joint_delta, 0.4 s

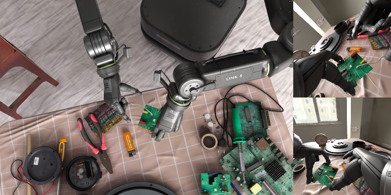R joints 90 12 -87 64 -86 30 -133, 657 124 102, -8 72 -68, 96 25 15, 53, tips 13 -6 104, 13 84 105, 5 37 63, -9 34 55, -18 32 50. L joints 105 43 -103 87 71 -65 63, 642 216 61, 0 -7 -100, -98 -20 1, 81, tips 12 9 104, 20 -87 105, 5 -87 105, -9 -36 47, -18 -36 43. Torso joints 308. Camera 782 263 925, -20 -14 -97, -56 83 -1

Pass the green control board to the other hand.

R476482490491482464524501t500500500i500500500m500500500r500500500l500500500 L500500500500500500500488t501489503i500507502m500505501r500500500l500500500
